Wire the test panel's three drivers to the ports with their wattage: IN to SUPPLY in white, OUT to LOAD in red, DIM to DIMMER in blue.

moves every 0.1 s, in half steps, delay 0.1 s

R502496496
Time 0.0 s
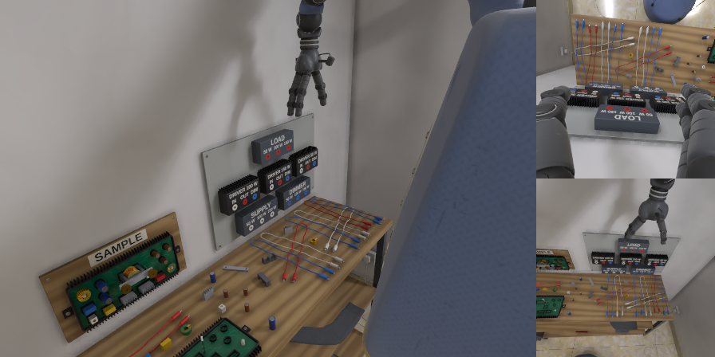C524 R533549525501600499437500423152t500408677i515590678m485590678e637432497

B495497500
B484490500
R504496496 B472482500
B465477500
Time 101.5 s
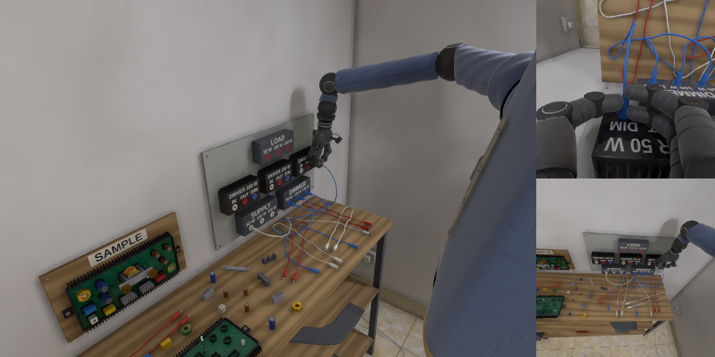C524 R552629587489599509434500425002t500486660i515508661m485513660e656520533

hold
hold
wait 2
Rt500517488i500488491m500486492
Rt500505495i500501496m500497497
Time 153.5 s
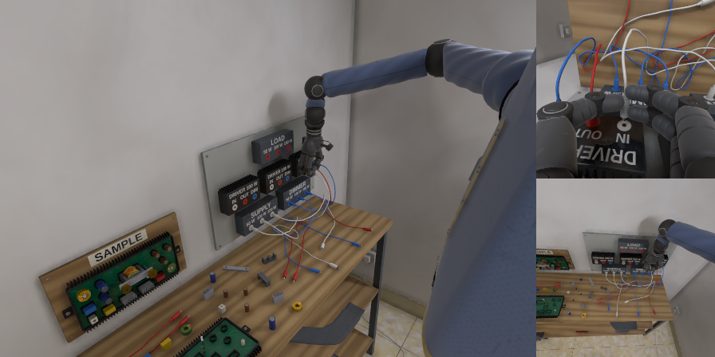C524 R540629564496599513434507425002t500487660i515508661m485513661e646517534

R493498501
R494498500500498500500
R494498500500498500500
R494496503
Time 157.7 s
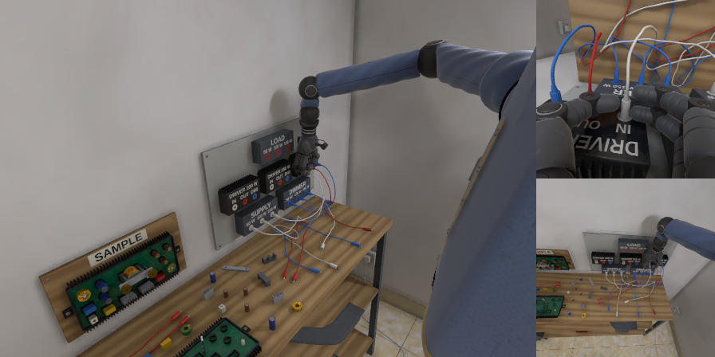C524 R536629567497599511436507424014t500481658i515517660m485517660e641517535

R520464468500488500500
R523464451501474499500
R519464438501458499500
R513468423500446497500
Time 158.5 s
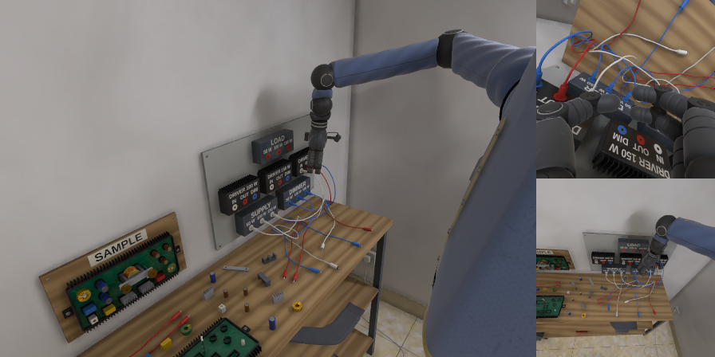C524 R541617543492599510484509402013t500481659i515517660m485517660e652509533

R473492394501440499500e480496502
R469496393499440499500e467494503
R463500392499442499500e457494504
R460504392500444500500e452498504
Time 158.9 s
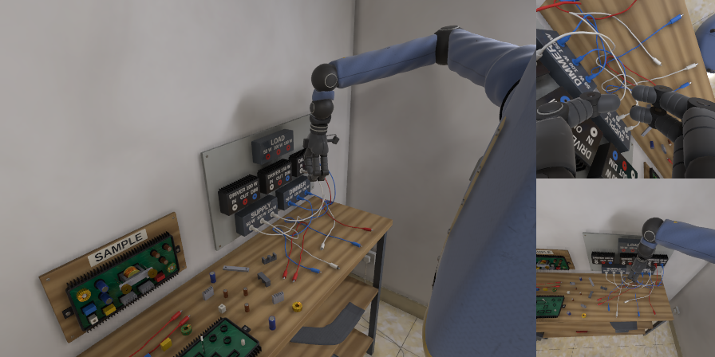C524 R535615521489599507530511405013t500481659i515517660m485517660e647506533

R457508392500444500500e443498504
R456510396500444500500e436500502
R454514398500446500500e431504502
R457520401500450500500e429506500
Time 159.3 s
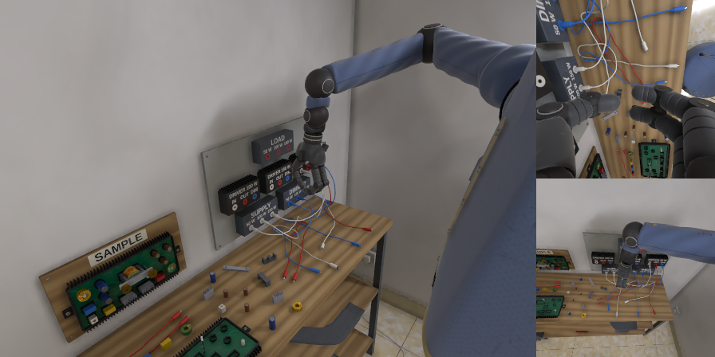C524 R526618498487599503566511426013t500481659i515517660m485517660e633505533

R464524411500454500500e438510500
R473526427499458501500e452514498
R482524443500464503500
R492524459500474503500
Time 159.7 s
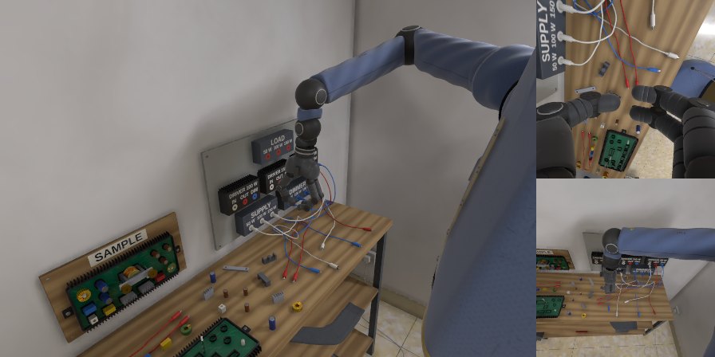C524 R518623480486599499588512453013t500481659i515517660m485517660e617505533

R500520473500482500500
R502514485500488500500
hold
hold
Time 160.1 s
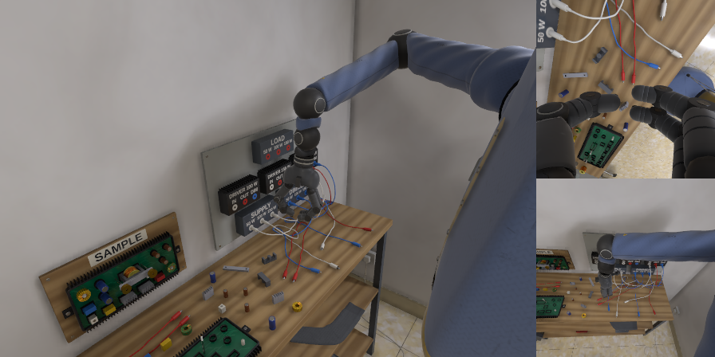C524 R517628473486599497594512468013t500481659i515517660m485517660e612508533

hold
R500508494
R499522493
R499534493
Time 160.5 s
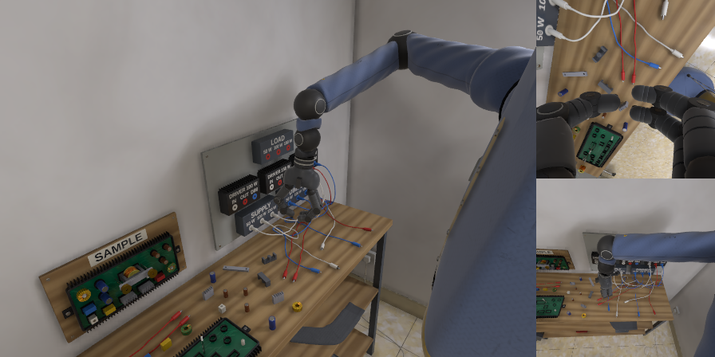C524 R517629473486599497594512468013t500481659i515517660m485517660e612509533

R497540491
R499552490e491532503
R498560489e489534502
R498570486
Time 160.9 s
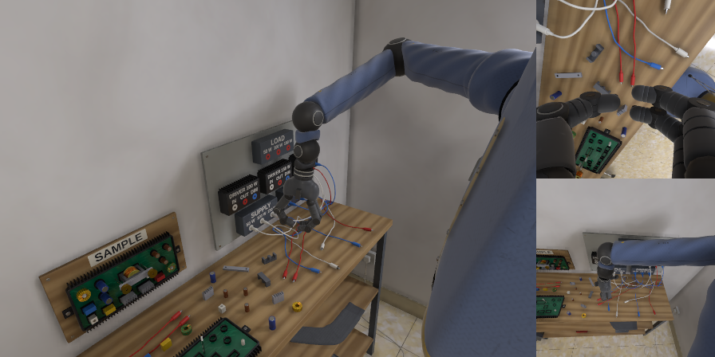C524 R516638472486599497594512468013t500481659i515517660m485517660e609515533

R496578484
R498584483500498500500
R498586483e482558498
R496580484e483554497
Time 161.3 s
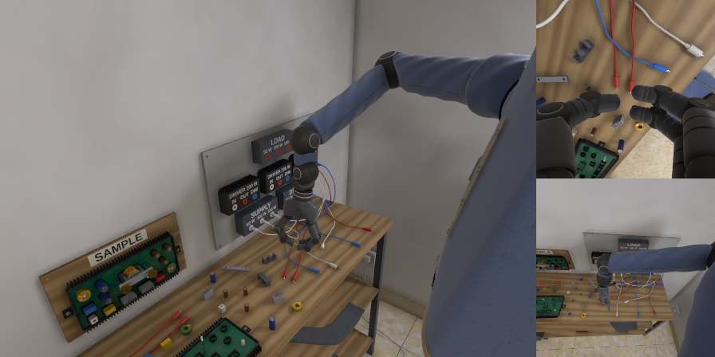C524 R516655469487599497594512468013t500481659i515517660m485517660e604525533

R498572486e489552497
R499562487e493544498
R498552489e496538498
R499542490e499534499
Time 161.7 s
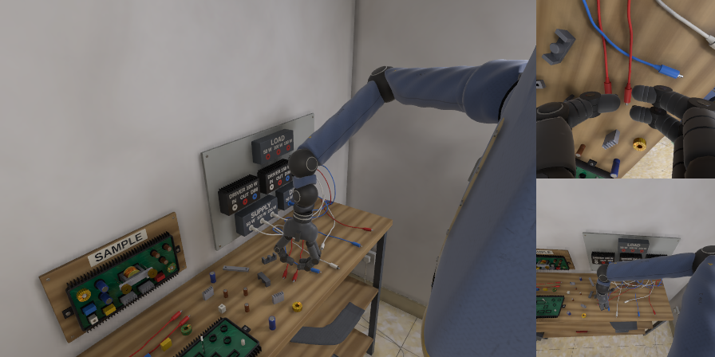C524 R515672467487599496594512469013t500481659i515517660m485517660e599536531

R497534494e500524500
R499524496e499516499
R500514497
R500506497
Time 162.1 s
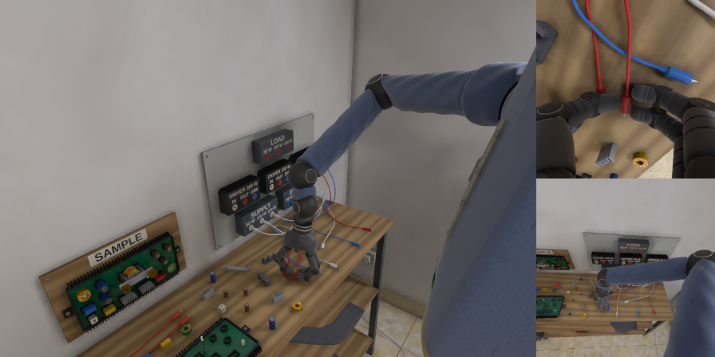C524 R514680466486599496594512469013t500481659i515517660m485517660e597541530

hold
hold
hold
Ri500499500m500499500
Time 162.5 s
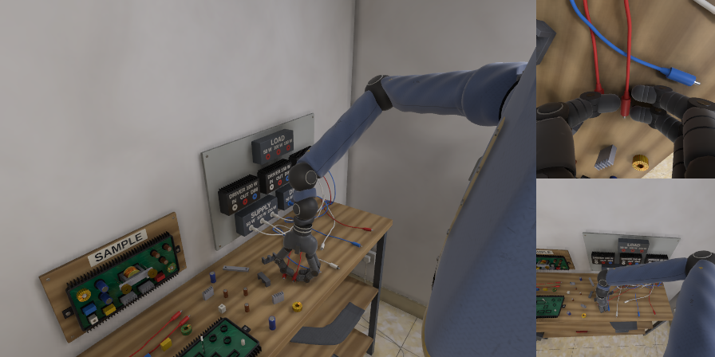C524 R514681466486599497594512469013t500482658i515517660m485517660e597542530

Rt500504500i500495500m500495500
hold
Rt500504500i500495500m500495500
Rt500499500i500495500m500499500
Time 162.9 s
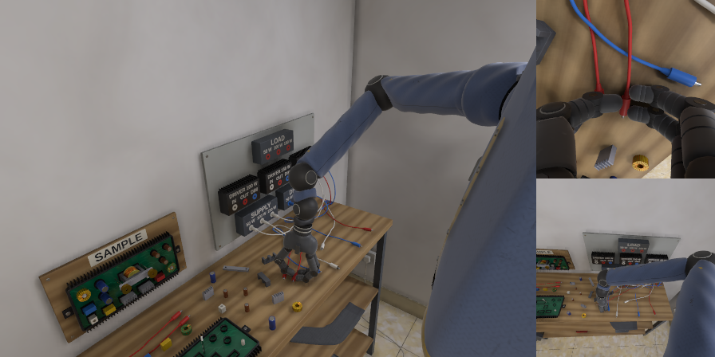C524 R514681466486599497594512469006t500485658i515513660m485513660e597542530

Rt500503498i500497498m500496498
Rt500510494i500492495m500491495
R501490499t500508496i500495497m500493497
R501478499t500509495i500495497m500492496
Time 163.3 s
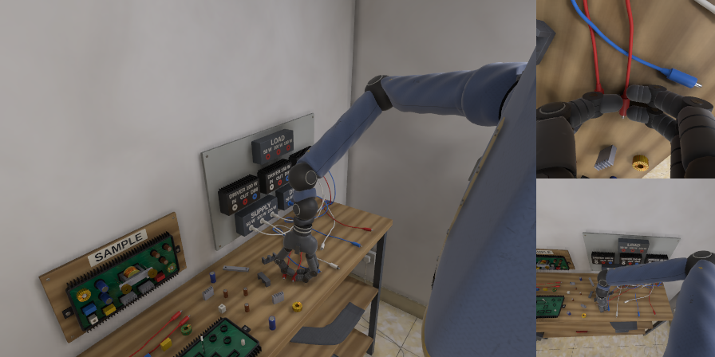C524 R514681466486599497594512469004t500485658i515510659m485512660e597542530

R499462499500502500500i500494497
R497448500500506500500t500510495m500491496
R494430503500514500500m500491495e511460506
R491416505499524499500t500511494i500493496m500490495e508448506
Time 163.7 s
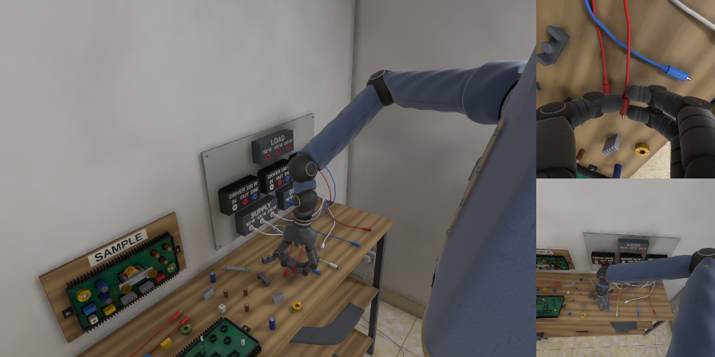C524 R514670466486599497592512464004t500485659i515510659m485513661e599536531

R488404511499536499500e507442505
R487396512497546497500t500512493i500491496m500489494
R481394515497554497500
R479396519497560497500
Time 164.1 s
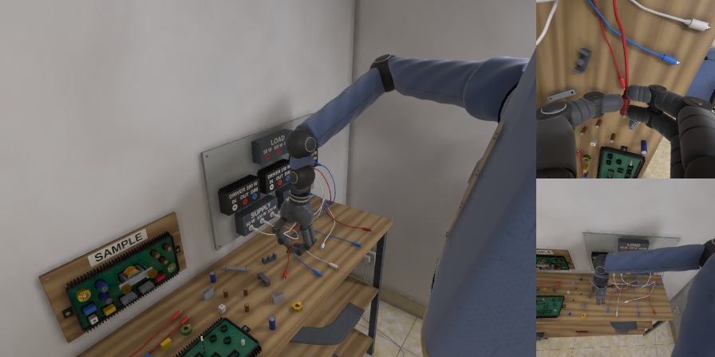C524 R512652469486599499579511440003t500486659i515510660m485513661e600526532

R477406522496564496500t500513492i500490495m500487494e493448495
R475414523496568496500e489452494
R472426526496572498500t500514491i500489494m500486493e492460494
R471440527496574498500
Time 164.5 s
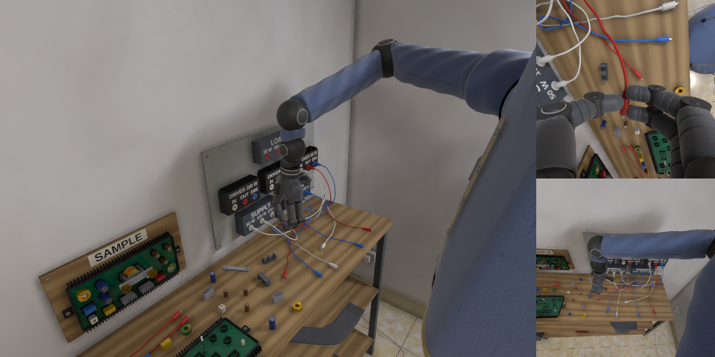C524 R507633475489599502541507409003t500486659i515509660m485512661e599514531

R469450531496576498500t500516490i500489493m500486492e482454489
R466462534496578501500e481454488
R462474535496576501500i500488493m500485492e482480492
R458490537496574501500t500517489i500487492m500484491e475484491
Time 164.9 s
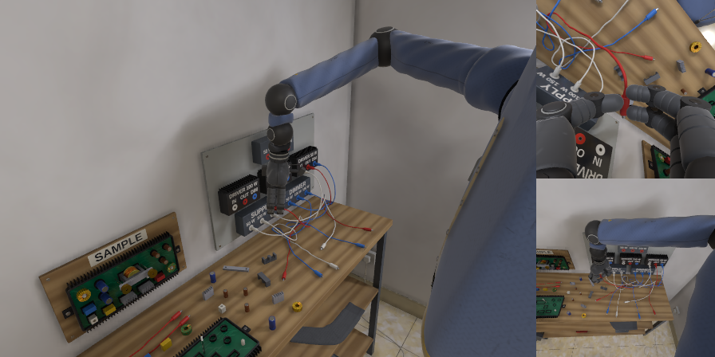C524 R500624483491600504485503401003t500486659i515509660m485512661e596505529

R455502539497570503500e469480488
R455508539498560504500e472496490
R458514537500544503500t500518488i500486492m500483491e477514496
R461516534500526503500e477522496
